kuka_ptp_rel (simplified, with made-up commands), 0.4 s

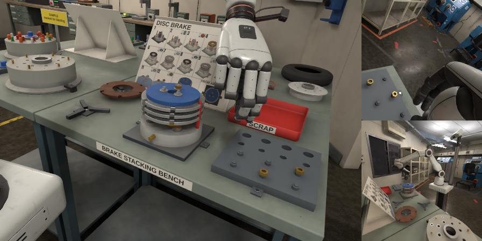R joints 32 33 82 -66 114 99, 451 -380 1032, -5 1 -100, -95 -30 4, 19, tips 21 46 177, 34 87 178, 9 87 178, -14 57 94, -31 55 84. Torso joints 562. Base. Camera -93 -377 1264, 86 22 -46, 28 -96 7

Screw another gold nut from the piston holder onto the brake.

PTP_REL {A1 4.50, A2 -0.75, A3 12.32, A4 0.48, A5 -26.69, A6 2.74}
GRIP(19.4)
